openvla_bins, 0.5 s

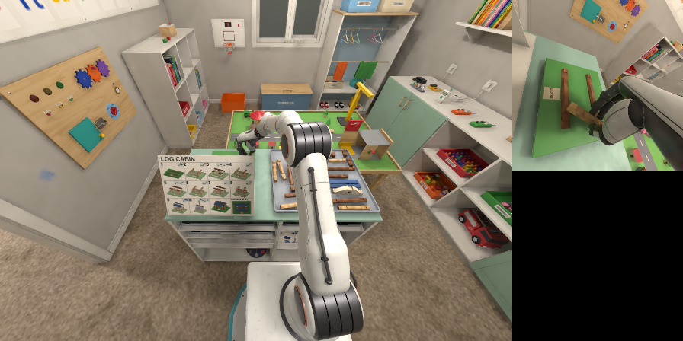R -55 -90 1017, 1 67 74, -81 -43 39, 17, tips 22 46 177, 34 84 178, 9 84 178, -14 60 80, -31 59 72. Base. Head 0 48. Camera 773, 0 -67 -74

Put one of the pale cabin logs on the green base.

53 137 114 128 81 77 5 128 128 128 128 128 128 128 128 128 128 128 128 128 128 128 128 128 128 128 128
